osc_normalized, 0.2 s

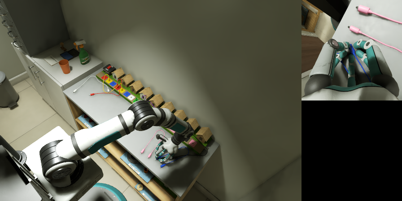R 506 -178 22, -53 22 -82, 75 -32 -58, 26, tips 0 -22 147, 21 -7 146, 13 16 146, -13 16 146, -21 -7 147. Base. Camera 16 -450 1203, 51 39 -77, 66 -75 6

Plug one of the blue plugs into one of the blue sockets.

[-0.001, 0.005, -0.004, 0.000, 0.000, 0.000, 0.65, 0.000, 0.013, 0.000, -0.007, 0.001, 0.000, -0.007, 0.003, 0.003, 0.005, 0.000, 0.006, 0.012, 0.003, 0.003, 0.000, 0.000, 0.000]
